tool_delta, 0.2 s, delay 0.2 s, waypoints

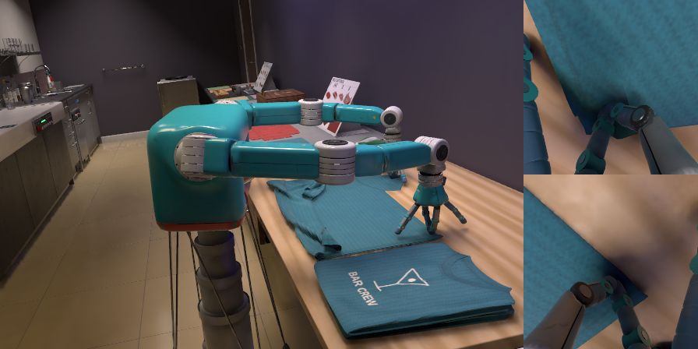R 392 540 1151, 0 100 0, 13 0 -99, 0, tips 0 -1 124, 91 0 113, 0 4 126, -90 0 114. L 421 540 1630, 0 100 -1, -98 0 -18, 0, tips 0 4 124, 87 0 116, 0 -2 126, -87 0 116. Base. Camera 1357, -3 29 96, 99 11 0

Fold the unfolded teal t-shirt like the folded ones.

R500500504500499500500t500530473i494500504m500456454r505500503 L500499505499500501500t500469472i494500504m500547454r504500503 B499500500
